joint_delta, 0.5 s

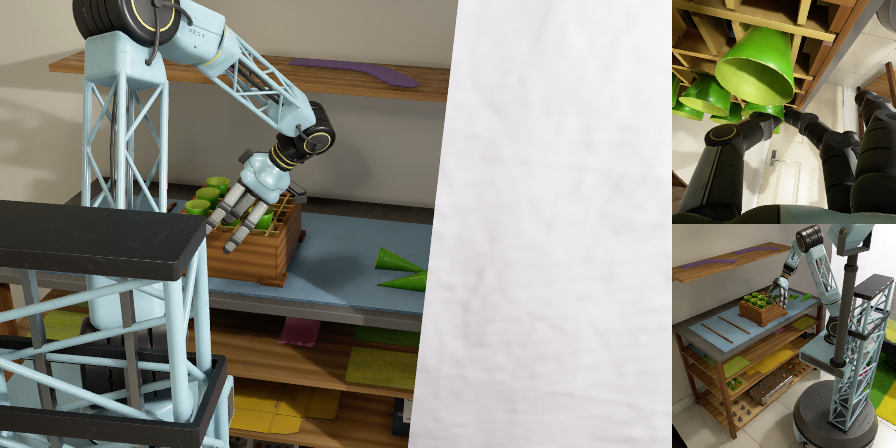R joints -21 21 -49 116 55 78 122, 597 -12 160, 9 64 -76, -99 -1 -13, 0, tips 0 -13 176, 30 95 176, 0 9 178, -30 95 176. Torso joints 331. Base. Camera -720 -345 781, 90 7 -43, 9 -99 4

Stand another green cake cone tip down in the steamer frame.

R500500500500500500500525t500486500i500520488m500514500r500519490 B500500500
